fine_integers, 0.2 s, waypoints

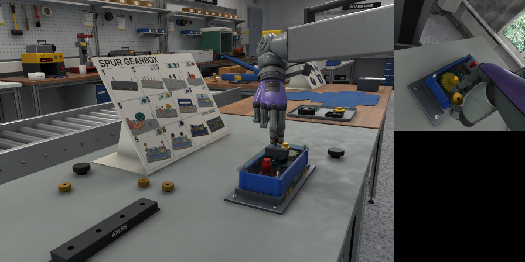R 682 -100 925, -1 0 -100, -63 78 0, 19, tips 15 30 122, 24 63 123, 6 65 123, -8 31 78, -18 32 70. Base. Camera 207 507 1137, 77 -59 -25, -62 -79 -2
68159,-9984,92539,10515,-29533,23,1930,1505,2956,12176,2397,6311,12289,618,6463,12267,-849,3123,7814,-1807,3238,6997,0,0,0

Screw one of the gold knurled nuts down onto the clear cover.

68195,-9989,92512,299,-31376,-49,237,1689,4459,11713,2312,5586,12180,617,5752,12009,-838,2953,7146,-1642,3058,6284,-2,9,0
